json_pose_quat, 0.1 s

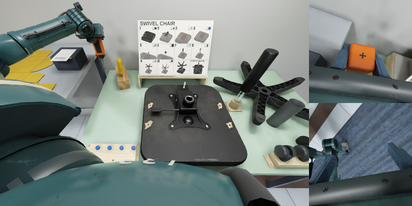R 267 -422 251, -1 0 -100, 0 -100 0, 110. L 535 663 318, 63 52 -58, 64 -77 0, 42. Base. Head 32 48. Camera 96 42 586, 57 35 -74, 52 -85 0
{"right": {"position": [0.267, -0.422, 0.251], "rotation": [0.000, 1.000, -0.001, -0.005], "gripper": 0.110}, "left": {"position": [0.535, 0.663, 0.318], "rotation": [0.156, -0.837, -0.301, -0.430], "gripper": 0.042}, "base": [0.000, 0.000, 0.000], "head": [0.552, 0.837]}

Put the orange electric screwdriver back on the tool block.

{"left": {"position": [0.575, 0.692, 0.310], "rotation": [0.179, -0.820, -0.344, -0.421], "gripper": 0.032}}
